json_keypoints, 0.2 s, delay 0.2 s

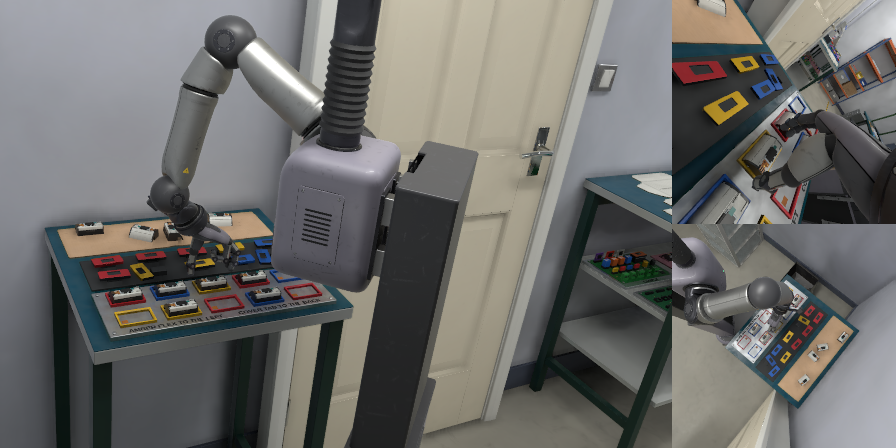R 320 -180 904, -1 0 -100, -64 -77 0, 70, tips 13 -3 104, 20 81 105, 5 80 105, -8 33 53. Base. Camera -201 1023 1626, 21 -89 -41, -95 -28 13
{"arm": {"points": [320.8, -180.9, 1023.6, 348.8, -145.8, 903.5, 290.7, -214.8, 903.7], "thumb": [12.5, -2.5, 104.4], "index": [19.8, 80.6, 105.2], "middle": [5.0, 79.9, 105.1], "ring": [-8.3, 33.4, 52.6]}, "base": [0.0, 0.0, 0.000]}

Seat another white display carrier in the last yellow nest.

{"arm": {"points": [395.0, -199.8, 1026.8, 392.3, -154.2, 907.0, 384.6, -244.2, 907.0], "thumb": [12.6, -2.7, 104.4], "index": [19.7, 80.4, 105.1], "middle": [5.0, 80.0, 105.1], "ring": [-8.3, 33.8, 54.5]}, "base": [0.0, 0.1, 0.000]}
